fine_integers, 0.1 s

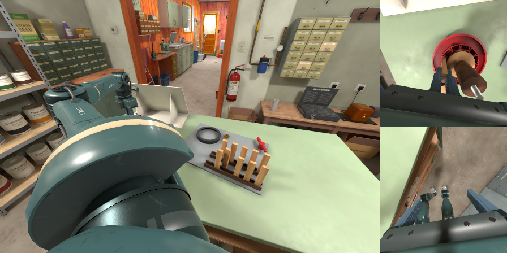R 379 -171 1079, 0 0 -100, 0 -100 0, 110. L 78 786 997, 0 0 -100, 48 -88 0, 11. Base. Head 63 35. Camera 70 78 1392, 37 72 -58, 89 -46 0
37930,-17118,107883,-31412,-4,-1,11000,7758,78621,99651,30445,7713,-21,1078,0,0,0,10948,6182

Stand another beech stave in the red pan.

37930,-17119,107883,-31411,-7,2,11000,7756,78626,99674,30448,7716,-21,2178,4,-3,-2,10940,6181
